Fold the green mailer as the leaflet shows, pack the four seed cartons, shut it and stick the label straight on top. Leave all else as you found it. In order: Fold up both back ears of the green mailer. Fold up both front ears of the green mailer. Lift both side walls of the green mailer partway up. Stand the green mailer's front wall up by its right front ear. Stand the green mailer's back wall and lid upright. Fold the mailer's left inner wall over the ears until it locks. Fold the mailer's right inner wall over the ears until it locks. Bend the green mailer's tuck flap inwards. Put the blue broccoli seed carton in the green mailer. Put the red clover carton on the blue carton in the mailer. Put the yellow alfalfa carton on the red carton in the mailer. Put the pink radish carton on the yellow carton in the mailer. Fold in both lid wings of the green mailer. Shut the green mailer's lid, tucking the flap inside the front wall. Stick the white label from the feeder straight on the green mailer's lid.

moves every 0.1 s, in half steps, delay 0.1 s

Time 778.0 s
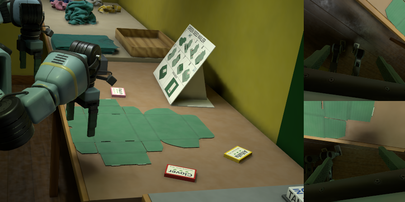C521 R463637540501600500561500421110e430609476 L401634636499600500562501421110e364590703

hold
R500496500 L500496500
R500484500e506500501 L500484500e504500499
R500470500e507492504 L500470500e505492497
R500458500e507480504 L500458500e503482497
R498452500500500500500e509476506 L500450500e501474494
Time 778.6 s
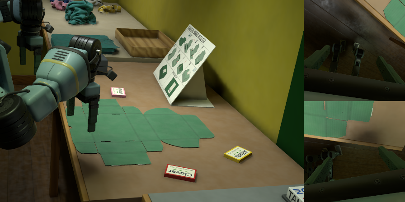C521 R463630540501600500561500421110e432607477 L401628636499600500562501421110e364588702

R500456500e507476504 L500456500e501474496
R500462500e505472503 L498462500e499474496
R502466500e501470502 L500466500500500498500e499474496
R500466500e502470500 L500466500e499474496
R500466500e502472500 L500466500e501474496
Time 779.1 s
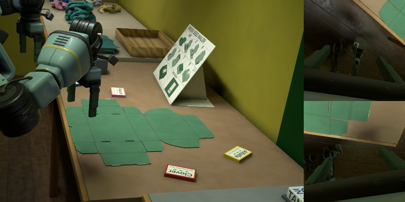C521 R463619540501600501561500421110e433599477 L401617636500600501562500421110e364581701

R500466502e502472500 L500466500e499472496
R500468502e502470500 L500468500e499472496
R500466500e502470500 L500466500e501472496
R500464500e502470500 L500464500e499472496
R500468500e500472500 L500470500e500474498
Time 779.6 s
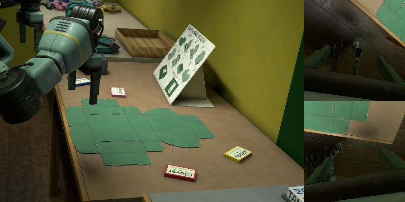C521 R463611540501600500561500421110e433593478 L401608636500600501562500421110e363575700

R500468500e500470500 L500470500e499476496
R502468500e500468500 L500468500e499478496
R500474500e500470500 L500472502500500502500e499484494
R500484500e497476497 L500484502e499492496
Re497484497 L502496500e500498498
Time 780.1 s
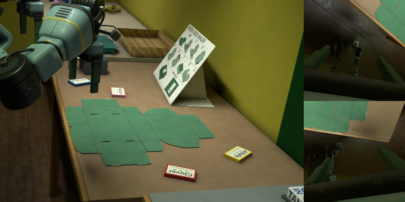C521 R463603540501600500561500421110e433583478 L401600636499600500562501421110e363569699

hold
hold
hold
hold
B501499497
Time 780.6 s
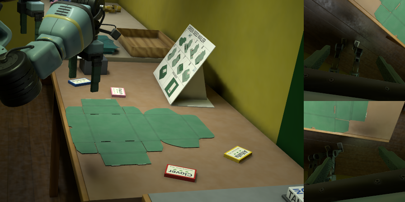C521 R463603540501600500561500421110e433583478 L401601636499600500562501421110e363569699

R500500500 B505494487
B510486472
B516478456
B521472443
B523468435
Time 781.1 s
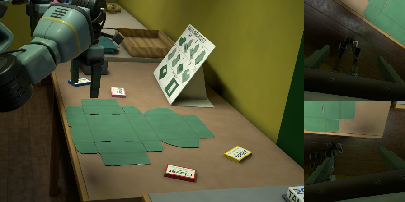C521 R467603521501600500551500414110e430583463 L418601624499600500551501414110e387569691

L500500500 B524467432
B523468434
B520471441
B517476451
B512483465
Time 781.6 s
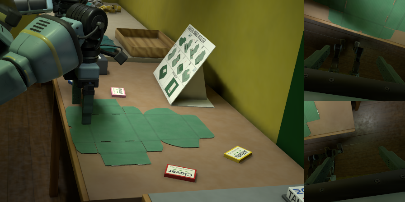C521 R469603487501600500532500405110e420583440 L442601598499600501532501405110e423569672

B506491482
hold
hold
hold
hold
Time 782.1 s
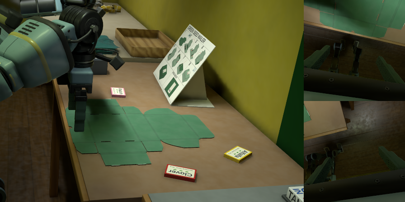C521 R468603479501600500527500404110e416583432 L446601592499600501528501404110e434569664

hold
hold
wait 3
R500502500
R500504498502502500500
R502506499504504501500
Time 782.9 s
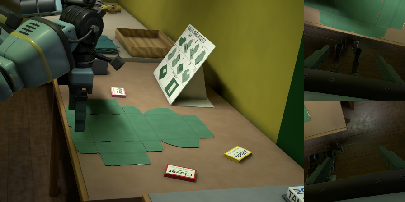C521 R468603479501600500527500404110e416583432 L447601591499600501528501404110e434569664

R502508499504504501500
R502510499504504501500
R504510499506506501500e498514501
R504512499508508502500e500518502
R506516501508508502500e500520502
